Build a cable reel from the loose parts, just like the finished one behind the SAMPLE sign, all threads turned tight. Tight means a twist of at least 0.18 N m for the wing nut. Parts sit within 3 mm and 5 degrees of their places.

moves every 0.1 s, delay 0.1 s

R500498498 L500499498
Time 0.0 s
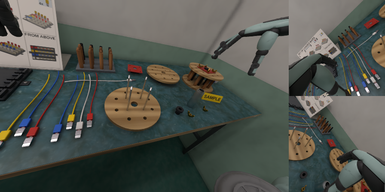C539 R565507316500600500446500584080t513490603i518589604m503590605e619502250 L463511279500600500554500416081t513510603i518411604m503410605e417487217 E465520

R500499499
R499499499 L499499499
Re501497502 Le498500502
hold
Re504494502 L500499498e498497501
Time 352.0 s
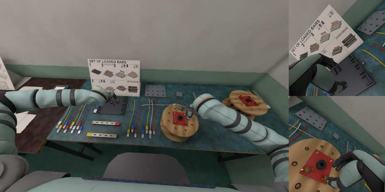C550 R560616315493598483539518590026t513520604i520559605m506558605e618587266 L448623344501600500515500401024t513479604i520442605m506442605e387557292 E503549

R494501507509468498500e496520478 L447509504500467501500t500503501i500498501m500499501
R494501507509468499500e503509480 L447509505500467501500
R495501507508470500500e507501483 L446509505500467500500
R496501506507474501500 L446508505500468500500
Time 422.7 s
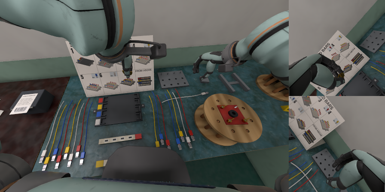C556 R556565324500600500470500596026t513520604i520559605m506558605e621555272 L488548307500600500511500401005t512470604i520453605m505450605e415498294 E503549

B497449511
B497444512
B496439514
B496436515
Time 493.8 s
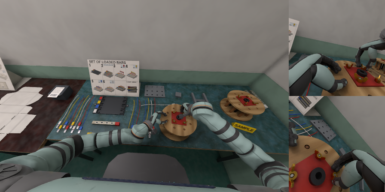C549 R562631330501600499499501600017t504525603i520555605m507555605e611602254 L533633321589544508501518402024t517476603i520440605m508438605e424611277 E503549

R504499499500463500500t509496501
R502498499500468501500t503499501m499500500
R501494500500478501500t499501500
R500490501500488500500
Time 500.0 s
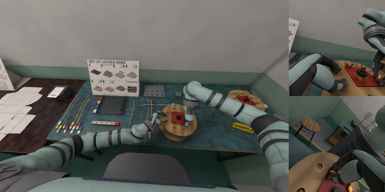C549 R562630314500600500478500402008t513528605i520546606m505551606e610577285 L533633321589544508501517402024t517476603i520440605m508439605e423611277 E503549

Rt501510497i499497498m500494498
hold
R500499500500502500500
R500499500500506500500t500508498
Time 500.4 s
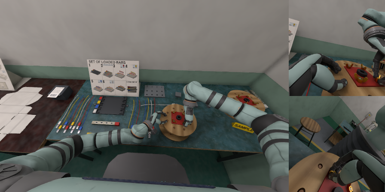C549 R562630314500600500478500402005t513530604i520545605m505551606e610577285 L533633321589544508501517402024t517476603i520440605m508439605e423611277 E503549

R500499500500514500500e504506491
R500498500500522501500
R500499500500528501500
R500499499500531500500
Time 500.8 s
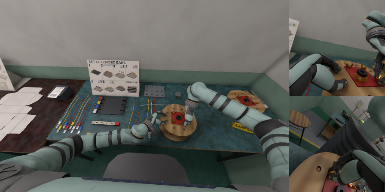C549 R561631314500600500454499411005t513530605i520545605m506551606e612579281 L533633321589544508501517402024t517476603i520440605m508439605e423611277 E503549

R500499499500531500500
R499499500500532500500
R499499500500531500500
R500499500500530500500e510507475
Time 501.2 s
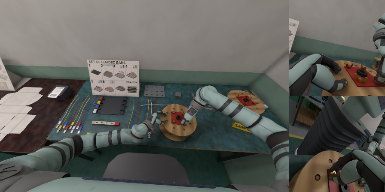C549 R561631314500600500418500443005t512530605i520544605m506551606e618581272 L533633321589544508501517402024t517476603i520440605m508438605e423611277 E503549

R500499500500525500500t503510497m499493497
R500499501500517500500t504511497m499491496
R500499501500509500500t505512496
R500499501500504500500m499491496
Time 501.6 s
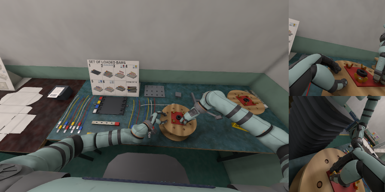C549 R561630313500600500405500470005t510530604i520544605m506552606e622583263 L533633321589544509501517402024t517476603i520440605m508438605e423611277 E503549

Rt506511496
hold
hold
R499499501500504500500
R499499501500508500500
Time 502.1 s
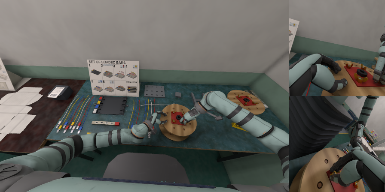C549 R561630313500600500404500473005t510530604i520544605m506552606e622583262 L533633321589544509501517402024t517476603i520440605m508438605e423611277 E503549

R499499501500516500500t507512497
R499499501500523500500
R499499500501527500500
R498500500501528500500
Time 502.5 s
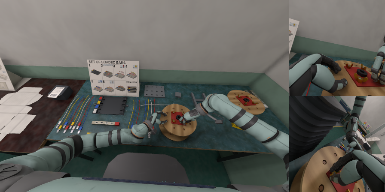C549 R561630313500600500400500495005t510530604i520543605m506552606e624584258 L533633321589544509501517402024t517476603i520440605m508438605e423611277 E503549

R498500501500527500500t509513496m498490496
R498499501500525501500
R499499501500519501500t506513496i499497499m498491497 L500507501
R499500501500512500500
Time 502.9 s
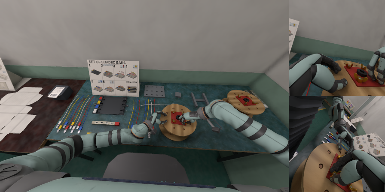C549 R560630313500600500405500530006t508529605i520543605m506553606e626584250 L533633321589544509501517402024t517476603i520440605m508438605e423611277 E503549

hold
R500500502500502500500
hold
hold
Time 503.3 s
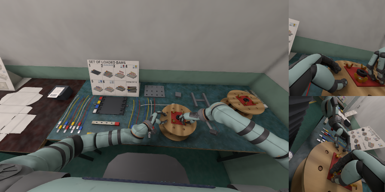C549 R560630313499600500410499544004t505530604i519540604m506553607e626584248 L533633321589544509501518402024t517476603i520440605m508438605e423611277 E503549

R500500502500504499500e498504498
R499500503500508499500
R499500503500515500500
R499500503499521500500
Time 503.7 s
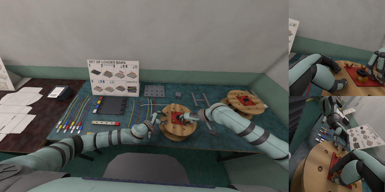C549 R560630313500600500413500549004t505529604i519540604m506553607e626585247 L533633321589544509501518402024t517476603i520440605m508438605e423611277 E503549

R499500503499526499500
R499500504500528499500e490518489
R499500504500527499500e487522490
R500500504500525499500
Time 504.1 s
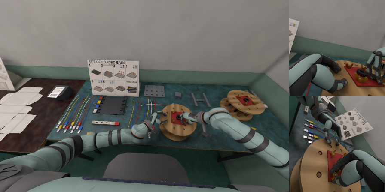C549 R559630313499600500436500576004t502529603i519540604m507553607e624590242 L533633321589544509501518402024t517476603i520440605m508438605e423611277 E503549

R500500504500519499500
R501500504500512499500
hold
hold
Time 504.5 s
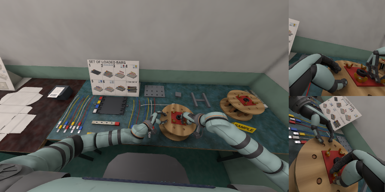C549 R559630314499600500458499591004t499530603i519540604m507552607e620596240 L533633321589544509501518402024t517476603i520440605m508438605e423611278 E503549

R500500502500500500500
hold
hold
hold
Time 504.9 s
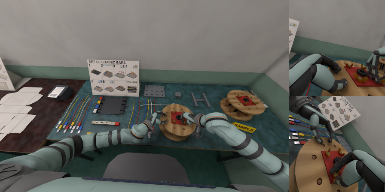C549 R559630313498600501458498591004t499530603i519540604m507552607e620596239 L533633321589544509501518402025t517476603i520440605m508438605e423611277 E503549

R500499502500500500500
hold
hold
hold
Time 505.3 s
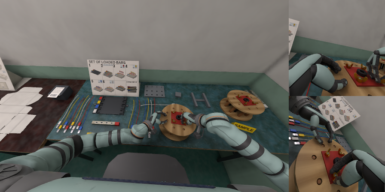C549 R559630313497600501458498591004t499530603i519540604m507552607e620595239 L533633321589544509501518402025t517476603i520440605m508438605e423611277 E503549

R500500502t514513498m498491496
R501500503499498496500t514511498i501502500m498492496
R502501504499491496500t512503500i501509501m499498497
R503501504499480497500t513494502i501516502m499504499
R504500503499471498500t510493501i501516501m499506499
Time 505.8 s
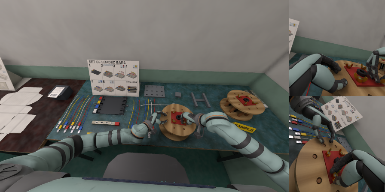C549 R559630314499600500452499588005t500529603i519542604m507552606e621594241 L533633321589544509501518402025t517476603i520440605m508438605e423611277 E503549

R505500503500465499500t512492501i500511501e512477516
R505500503500463499500t511493501m499505500e508482518
R503499502500466500500t506497500m499503500e504487519
R502498502500471500500t501500500m499502500
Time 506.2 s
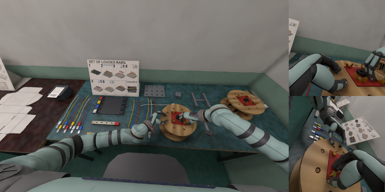C549 R560630314501600500416501554024t513521604i520557605m506558605e626584247 L533633321589544508501517402025t517476604i520440605m508438605e423611277 E503549

R501494501499481500500t498501500m500499500
R501489501499491500500
R501486501
R500486501m500499500
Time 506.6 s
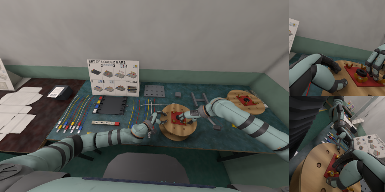C549 R561628314501600500404500527025t513520604i520558605m505559605e627581252 L533632321589544508501517402025t517477604i520440605m508438605e423611277 E503549

R500491501
hold
hold
hold
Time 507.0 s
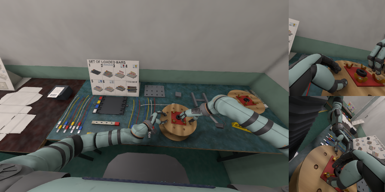C549 R561624314501600500404501527024t513521604i520558605m505558605e628578253 L533632321589544508501517402025t517477604i520440605m508438605e423611277 E503549

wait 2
R499500501
R499500502
hold
R500499501
hold
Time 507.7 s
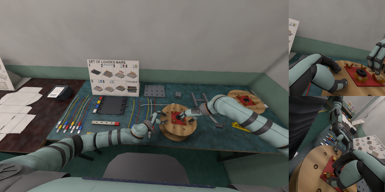C549 R561624314501600500404501527024t513521604i520558605m505558605e628579253 L533632321589544508501517402025t517477604i520440605m508438605e423611277 E503549

R499499501500498500500t500502500i500498500m500498500
R497499505500492500500t500504499
R494498510500483500500t500502500
R489497517500470500500t500503499i500498499
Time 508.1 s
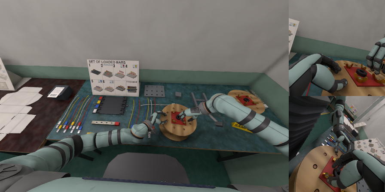C549 R560624315501600500402501518021t513523604i520556605m505556605e627579255 L533632321589544508501518402025t517476604i520440605m508438605e423611277 E503549

R485496522499460500500t499500500i501500500
R483495525499455500500
R483495525500454500500
R484496523500456500500
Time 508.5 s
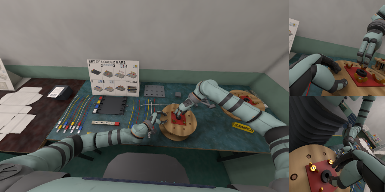C549 R554623324500600500409500458019t513524604i520556605m505556605e617579275 L533632321589544508501517402025t517477604i520440605m508438605e423611277 E503549

R486497520500462500500
R491501513500475500500
R496504506500489499500
R500503502501497499500
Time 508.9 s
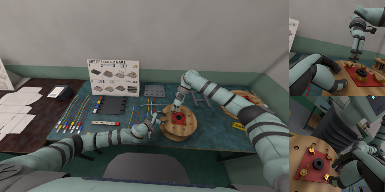C550 R549623331499600499439499421020t512523604i520556605m505556605e602576293 L533632321589544508500517402025t517477604i520440605m508439605e423611277 E503549

hold
R501500500500500500500
R500499500
hold
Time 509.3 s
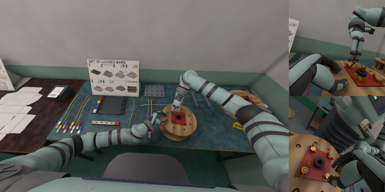C549 R548624332500600500440500420020t512523604i520556605m505556605e601576294 L533632321589544508501517402025t517477604i520440605m508439605e423611277 E503549

hold
hold
R501499500
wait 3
R501501500500497500500
R501503500500493500500
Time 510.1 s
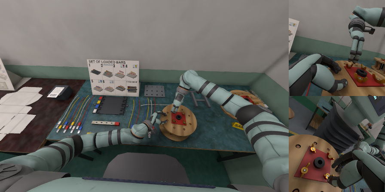C549 R548623332500600500440500420020t512523604i520556605m505556605e601576294 L533632321589544508500517402025t517477604i520440605m508439605e423611277 E503549

R501504501500490500500
R501505501500489500500
R500507501500491500500
R500508501500494500500
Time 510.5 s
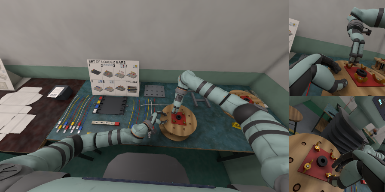C549 R549626332500600500451500413020t512523604i520556605m505556605e598576295 L533632321589544508500517402025t517477604i520440605m508439605e423611277 E503549

R500509500
R501509500
R501505500
hold
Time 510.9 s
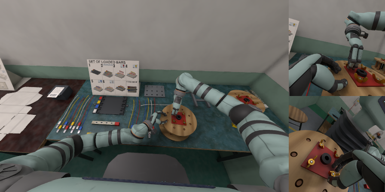C549 R549630332500600500456500410020t512523604i520556605m505556605e596578296 L533632321589544508500517402025t517477604i520440605m508439605e423611277 E503549

hold
Rt500501500i500497500m500497500
Rt500503500i500495500m500495500
Ri499494500
Rt500503501i499494500m500495500
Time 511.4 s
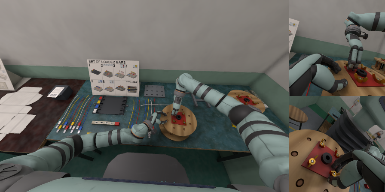C549 R549630332500600500456500410017t512524604i521554605m505554605e596578295 L533632321589544508500517402025t517477604i520440605m508439605e423611277 E503549

Rt500503501i500494500m500495500
Rt500504500i500494500m500500499
Rt500506500i500494500m500501500
Rt500502499i500497499m500498499
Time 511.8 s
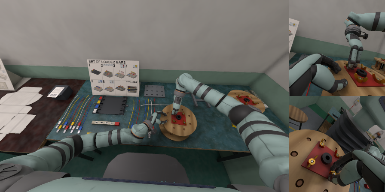C549 R549630332500600500456500410009t513527605i520547606m505550606e596578295 L533632321589544508501517402025t517477604i520440605m508438605e423611277 E503549

Rt501506498i499498498m500494498
Rt501506498
Rt501507498i499498499
R500499501500504500500t500507498m499494498e500504497
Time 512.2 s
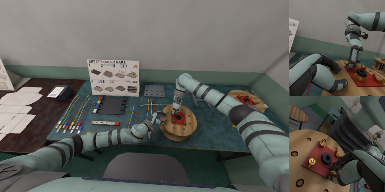C549 R549630332500600500456500410006t513529604i520545605m506550605e596578295 L533632321589544508501517402025t517477604i520440605m508439605e423611277 E503549

R500499501500510500500
R500499500500518500500
R500499500500525500500t500507498i499497499
R500499501500529500500
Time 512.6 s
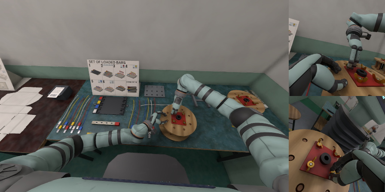C549 R549631332500600500443500418005t513529604i520545605m505550606e598580293 L533633321589544508501517402025t517477604i520440605m508438605e423611277 E503549

R499499501500532500500t501508497m500493497
R499499501500532500500t501509497m500492497
R499499501500532501500t501510497i500497499
R500499501500531501500t502510497
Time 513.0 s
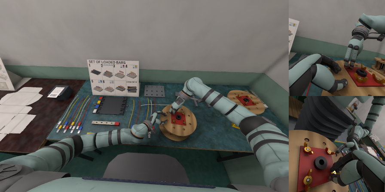C549 R548630331501600500412501452005t512529604i519544605m506551606e606584285 L533633321589544508501517402025t517477604i520440605m508438605e423611277 E503549

R499499501500528500500
R499499501500521500500t504510497i499499499
R500499502500514500500
R500499502500507500500
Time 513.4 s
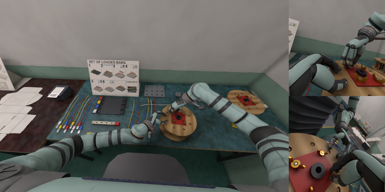C549 R548630331500600500401500487005t510529604i520543604m506552606e611586277 L533633321589544508501517402025t517477604i520440605m508438605e423611277 E503549

hold
Rt507511497m498491496
hold
R500500502500501500500
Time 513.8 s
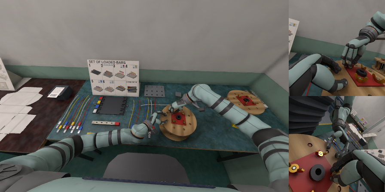C549 R548630331500600500400500496005t509529604i519543604m506552606e612586276 L533633321589544508501517402025t517477604i520440605m508438605e423611277 E503549

R500500502500504500500
R500499502500509500500t507511497i500500501e501505493
R500499502500516500500
R499500502500522500500
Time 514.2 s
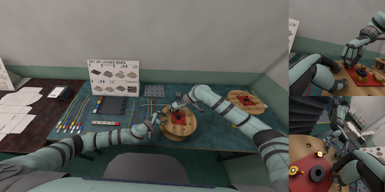C549 R548630331500600500400500502006t510529604i519543604m506552606e613587275 L533633321589544508501517402025t517477604i520440605m508438605e423611277 E503549

R499500502501526500500
R499500502501529500500t509511496i500500499m499490495
R499500502500529500500
R499500502500526500500t506512496i500497498m499490496
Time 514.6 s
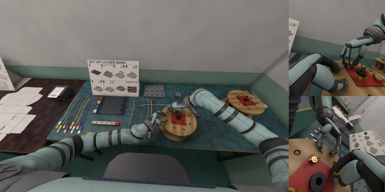C549 R548630331500600500408500538006t508529604i519543605m506552606e616589269 L533633321589544508501517402025t517476604i520440605m508438605e423611277 E503549

R499500502500519500500
R500500502500512500500
R500500502500506500500
hold
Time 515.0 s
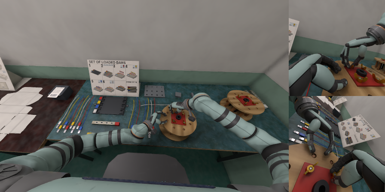C549 R547631331500600500422500563005t504529603i519540603m507552606e616590265 L533633321589544508501517402025t517476604i520440605m508438605e423611277 E503549

hold
R501500502500505499500
R500500502500511499500
R500500503500519499500e493512495
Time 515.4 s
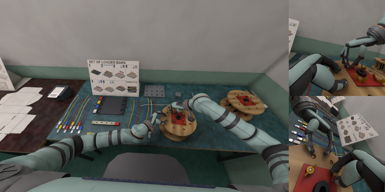C549 R547631331499600500425499566005t504529603i519540603m507552606e616591265 L533633321589544508501517402025t517476604i520440605m508438605e423611277 E503549

R500500503499526499500
R500501503499529499500
R499501504500529499500
R500500503500522499500
